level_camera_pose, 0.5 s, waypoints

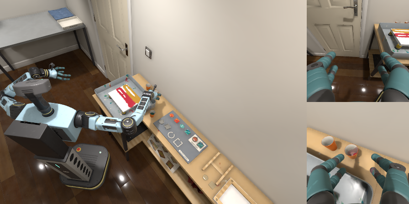R 97 1070 899, 31 70 65, 89 2 -45, 60, tips 19 -38 131, 19 38 131, -19 38 131, -19 -38 131. L -678 977 1005, 64 52 58, 67 0 -74, 100, tips 19 58 131, 19 -58 131, -19 -58 131, -19 58 131. Base. Camera 1174, 6 79 60, 100 -8 0
R524767475531570565589502455060t500500500i500500500m500500500r500500500 L331744501564552558567500426100t500500500i500500500m500500500r500500500 B500500500

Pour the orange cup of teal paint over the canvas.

R520767443497558581600501503060 L331744501563552558567500426100
